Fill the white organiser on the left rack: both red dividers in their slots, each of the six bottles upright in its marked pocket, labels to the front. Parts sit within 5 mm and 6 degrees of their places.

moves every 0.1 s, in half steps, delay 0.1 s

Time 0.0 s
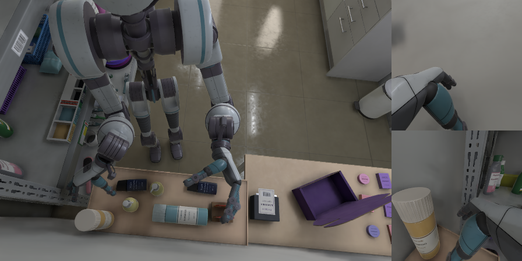C568 R413736274502587450401496488119t521486652i530630654m506630655e413774379 L517667265433485427427496568119t521513652i530370654m506370654e551767390

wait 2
B499502499
B499505499
B498508498
B498511498
B497514497
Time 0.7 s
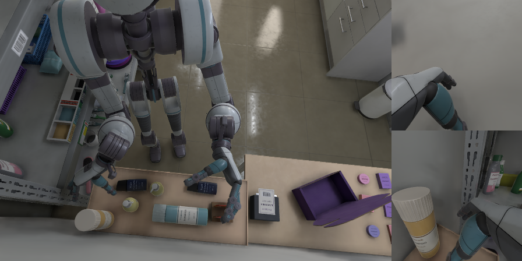C568 R414737275502587450401496488119t521486652i530630654m506630655e414774380 L518667265433485427427496568119t521513652i530370654m506370654e553767391

B497516496
B497518496
B496521495
B495523495
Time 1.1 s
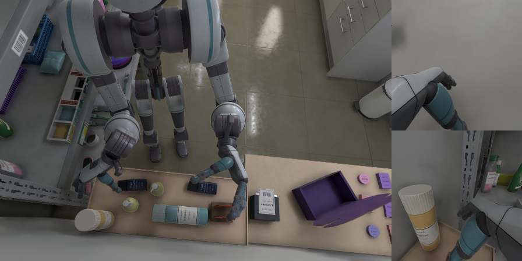C568 R419736277502587450401496489119t521486652i530630654m506630655e420774382 L522667267432485428427496569119t521513652i530370654m506370654e559767392

B495525494
B495527494
B494530493
B493532493
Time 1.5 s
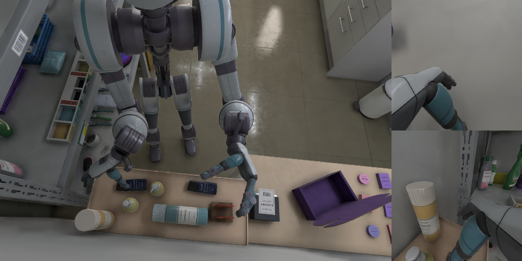C568 R426736282501587450401496491119t521486652i530630654m506630655e430774387 L530667269431485429429496570119t521513652i530370654m506370654e568767394

B493533492
B493534492
B493536491
B493538491
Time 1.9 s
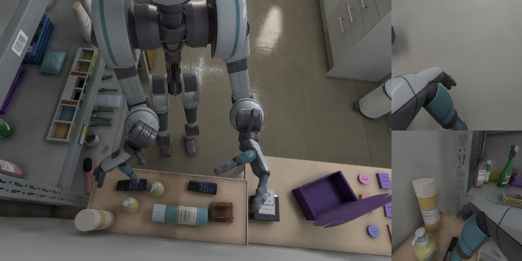C568 R437736287500587450400496493119t521486652i530630654m506630655e442774392 L540667273430485430430496571119t521513652i530370654m506370654e581767396

B492539491
B492540491
B492541491
B492542490
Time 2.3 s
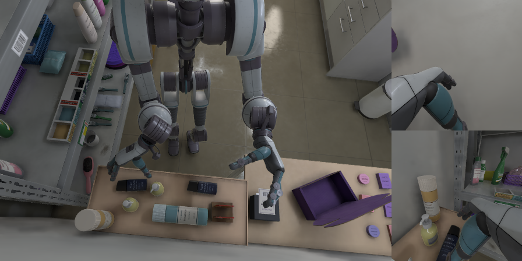C568 R449737294499587450400496495119t521486652i530630654m506630655e457774398 L552667276428485432432496573119t521513652i530370654m506370654e595767399

B491542490
B491543490
B492543490
B492543490
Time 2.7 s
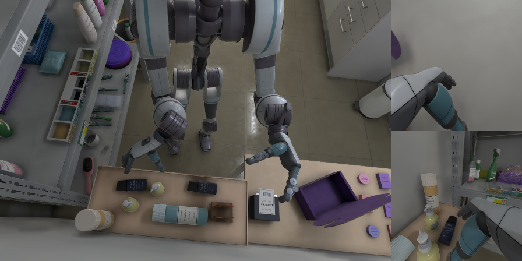C568 R462737300497587450400496498119t521486652i530630654m506630655e473774405 L565667280426485434434496575119t521513652i530370654m506370654e612767402

B492543490
B491543491
B491542490
B492541490
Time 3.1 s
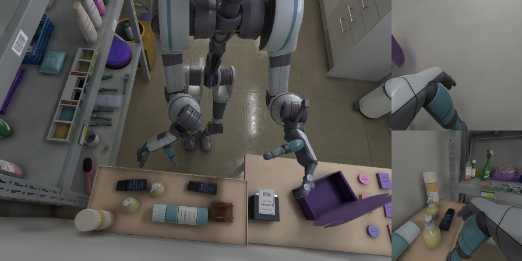C568 R476737306496587451400496501119t521486652i530630654m506630655e490774411 L578667283424485436436496577119t521513652i530370654m506370654e629767403

B492541490
B492540491
B492539491
B493538492
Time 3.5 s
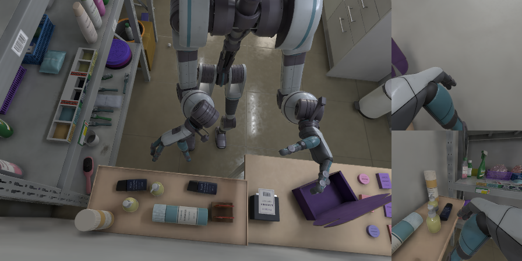C568 R490736312495587451400496504119t521486652i530630654m506630655e506774416 L591667286423485438438496579119t521513652i530370654m506370654e645767405

B493537492
B493535492
B493533492
B494531493
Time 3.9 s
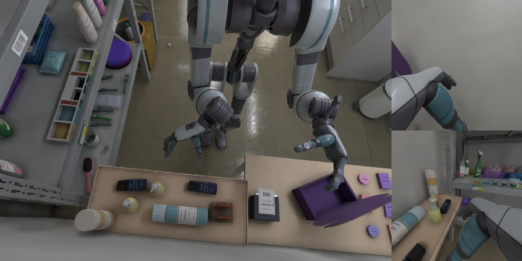C568 R502736317493587451400496506119t521486652i530630654m506630655e521774420 L603667289421485440440496580119t521513652i530370654m506370654e659767406

B494529493
B494527494
B495525494
B496523495
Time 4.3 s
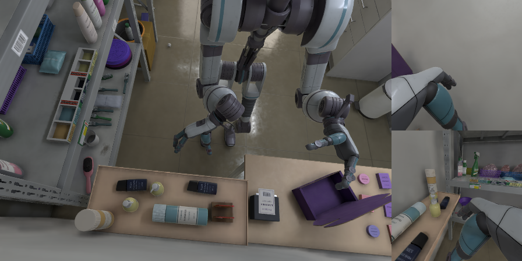C568 R512736320492587451400496508119t521486652i530630654m506630655e533774423 L612667290420485442442496581119t521513652i530370654m506370654e671767406

B496521495
B496518496
B497515496
B497513497
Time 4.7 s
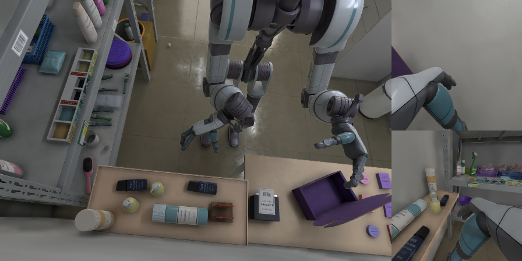C568 R519736323492587451401496509119t521486652i530630654m506630655e542774425 L619667291419485443443496582119t521513652i530370654m506370654e679767407

B498511498
B498508498
B499505499
hold
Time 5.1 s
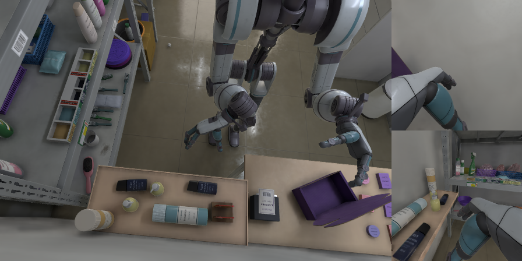C568 R523736324491587451401496510119t521486652i530630654m506630655e546774426 L622667292419485444443496582119t521513652i530370654m506370654e684767407

hold
hold
hold
hold
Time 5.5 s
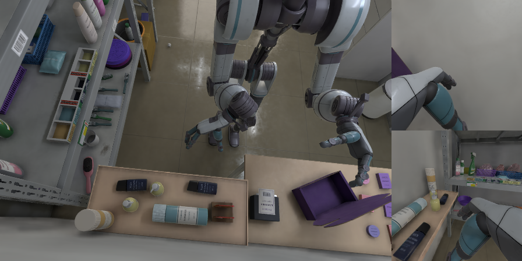C568 R523736324491587451401496510119t521486652i530630654m506630655e547774427 L622667292419485444444496582119t521513652i530370654m506370654e684767407

hold
R509492485504496503500t500502501i500498501m500497500
R516484468507492505500t500506501i500494501m500494500
R520480455513486508500t500509501i500491501m500491500
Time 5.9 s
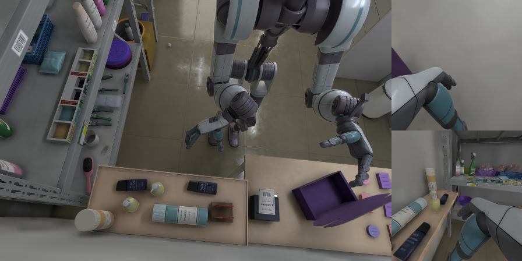C568 R524736323491587452401495509119t521487652i530629654m506630654e547774425 L623667292419485444444496582119t521513652i530370654m506370654e684767407

R525482452516480511500t500510501i500490500m500489500
R525482450520474514500t500511500i500490500m500489500e495488436
R525482452522472514500t500511500i500490500m500489500e505486438
R525482450524470514500t500511500i500490500m500489500e509484439
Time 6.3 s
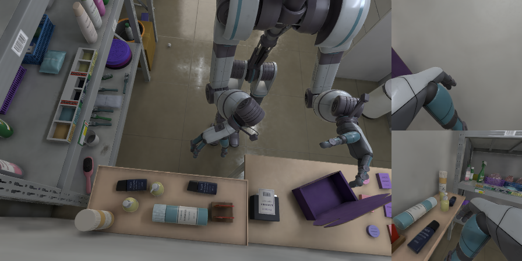C568 R528732314490591460401487495098t522499653i530617655m506618654e545772412 L622667292419485444443496582119t521513652i530370654m506370654e684767407

R527482448522470514500t500511500i500489500m500489500e504482442
R525484448522470514500t500511500i500489500m500489500e500482443
R523486447522470512500t500510500i500489500m500489500e498482445
R523488447522470512500t500510500i500489500m500488500e496480444
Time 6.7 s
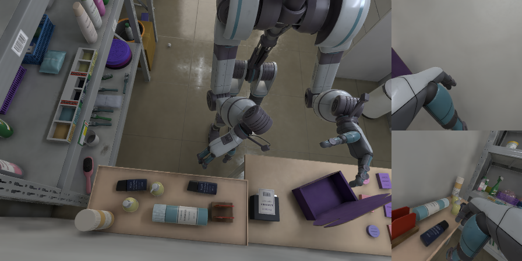C568 R534729304487596474406480472072t522512653i530603655m506604654e546768400 L623667292419485444443496582119t521513652i530370654m506370654e684767407

R524486445520470512500t500509500i500489500m500488500e493478446
R523488447520468514500t500509500i500489500m500488500
R524488445520468514500t500509500i500489500m500489500
R522490445520468512500t500510500i500488500m500489500
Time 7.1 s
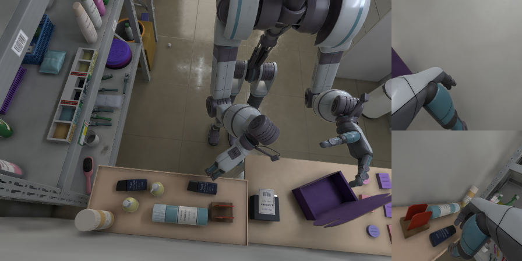C568 R538727294482597486417477450046t521523653i530590655m506589655e545764388 L622667292419485444443496582119t521513652i530370654m506370654e684767407

R522490445518468511500t500510500i500488500m500489500
R522490445518468511500t500511500i500494500m500495500
R522492447518468511500t500504500m500499500
R522492447518468511500t501508498i500493498m500496499
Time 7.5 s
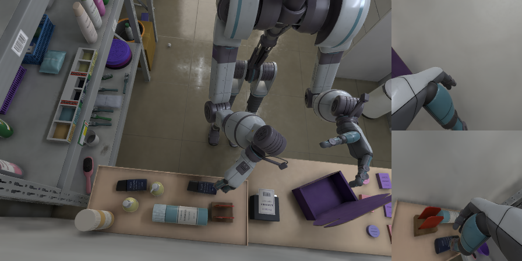C568 R543725283475597495432479429022t522535654i530577655m506577655e542758378 L622667292419485444443496582119t521513652i530370654m506370654e684767407

R520494447516466511500t500501500i500498500m500498500
R520496445516466511500t500504500i500499500e481474460
R520498447516466511500t500507498i500496499m500498499
R520498447516466511500t499500500i500501500m500499500
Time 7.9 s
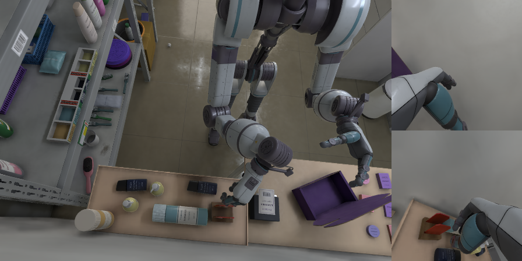C568 R547723272467594501452484413015t522539653i530574655m506575654e540753369 L623667292419485444443496582119t521513652i530370654m506370654e684767407

R520498447514466511500t499500500
R517500448514468511500m500501501
R515504452514468511500
R512504455512470510500
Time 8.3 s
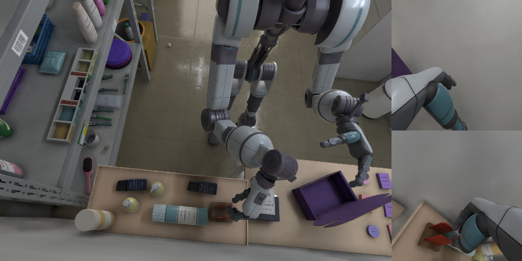C568 R550723262458590504475492404013t521541653i530574654m506574654e537747361 L622667292419485444443496582119t521513652i530370654m506370654e684767407

R509508461510474510500
R504514466507482505500
R501520474504488503500
R498516486
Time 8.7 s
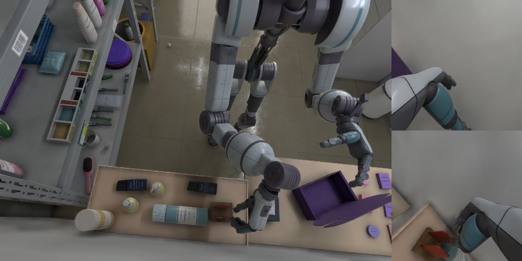C568 R552724253450587503493500400013t521541653i530574654m506575655e535743357 L622667292419485444443496582119t521513652i530370654m506370654e684767407

R499506496500498500500
hold
hold
hold
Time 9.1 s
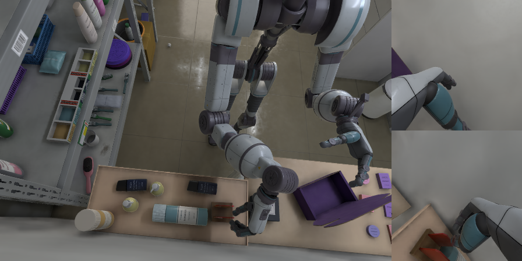C568 R551726252450587503495500400013t521541653i530574654m506575655e535743357 L622667292419485444443496582119t521513652i530370654m506370654e684767407

R496514499
R492528499498500500500
R486544500
R480546500
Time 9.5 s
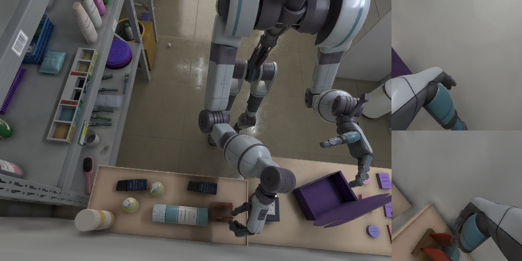C568 R550730251450587502495500400013t521541653i530574654m506575655e534744358 L623667292419485444444496582119t521513652i530370654m506370654e684767407

R475546502
R475544502e475516526
R480534500e471508517
R486522500e470502511
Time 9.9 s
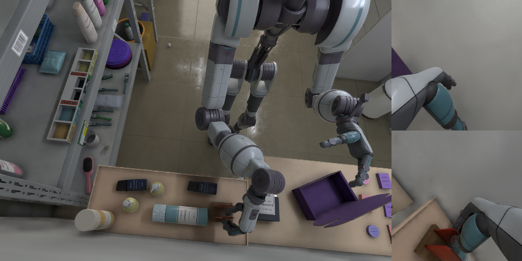C568 R546739252450587502495500400013t521541653i530574654m506575655e531748363 L622667292419485444444496582119t521513652i530370654m506370654e684767407

R494514501e481502505
hold
hold
Rt500501500i500499500m500498500
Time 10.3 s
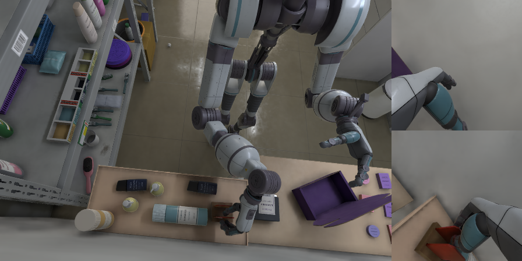C568 R544741252450587502495500400013t521541653i530574654m506575655e527748365 L622667292419485444444496582119t521513652i530370654m506370654e684767407

Rt500504500i500495500m500494500
hold
Rt500504500i500495500m500494499
Rt500504500i500495500m500494499
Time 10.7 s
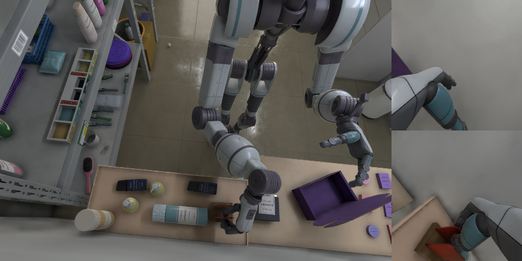C568 R544741252450587502495500400005t521544653i530570655m506569655e527748364 L622667292419485444444496582119t521513652i530370654m506370654e684767407

Ri500495500
Rt500503499i500498499m500499499
Rt502513496i500493497m500497498
Rt503523491i499487494m500494496
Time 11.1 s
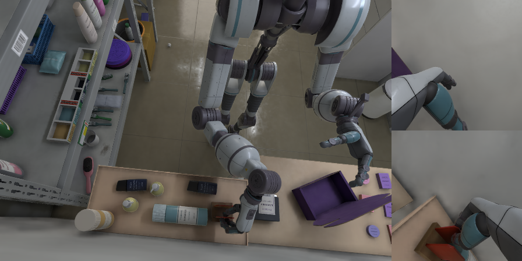C568 R544741252450587502495500400001t521545653i530567655m506567654e527748364 L623667292419485444444496582119t521513652i530370654m506370654e684767407

Rt503525490i499485493m501492496
Rt503525490i499484493m501491496
R500492500
R500482500
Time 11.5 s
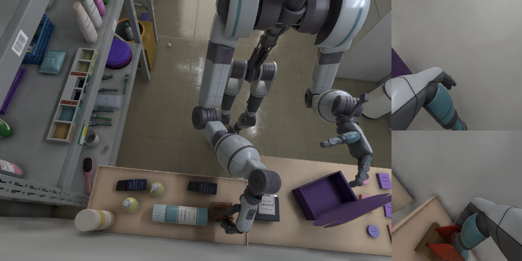C568 R544741252450587502495500400000t521548652i529566654m506567654e527748364 L622667292419485444444496582119t521513652i530370654m506370654e684767407

R500470500
R500464500
R500460500
R500464500
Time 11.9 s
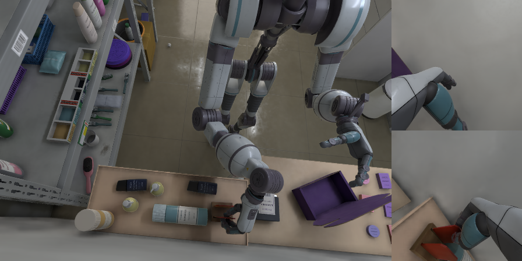C568 R544735252450587502495499400000t521548652i529567654m506567654e527746362 L622667292419485444443496582119t521513652i530370654m506370654e684767407

R502478500
hold
hold
hold
R489484504
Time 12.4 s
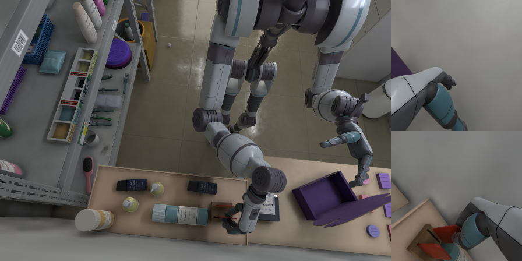C568 R544731252450587502495500400000t521548652i529567654m506567654e527745360 L622667292419485444444496582119t521513652i530370654m506370654e684767407

R476468508
R461448513498500502500
R450438518
R437428521497500506500
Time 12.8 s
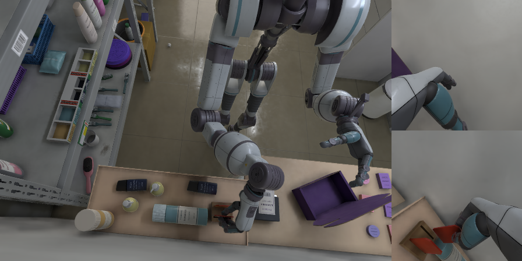C568 R539724253450586501495498400000t521548652i529567654m506567654e525743359 L623667292419485444444496582119t521513652i530370654m506370654e684767407

R429424524497498508500
R422428529496500510500
R418430530494500511500
R413436531494500511500
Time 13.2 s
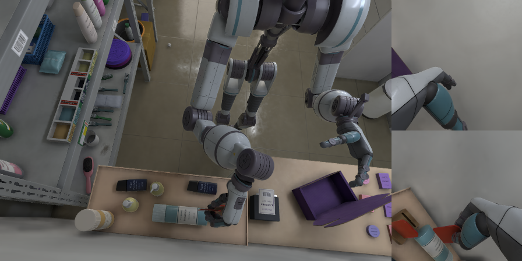C568 R524709258445584498496495400000t521548652i529567654m506567654e515739358 L622667292419485444444496582119t521513652i530370654m506370654e684767407

R409442535494500511500e429482514
R408448537496500511500e427482520
R406454540496502510500e428486526
R403462542496502510500
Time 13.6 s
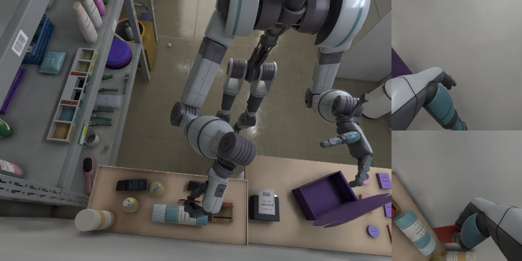C568 R505697265439579494497491400000t521548652i529567654m506567654e501736361 L622667292419485444444496583119t521513652i530370654m506370654e684767407

R403470546496502510500
R402476550498500510500
R404482552499500508500
R403490556499502508500
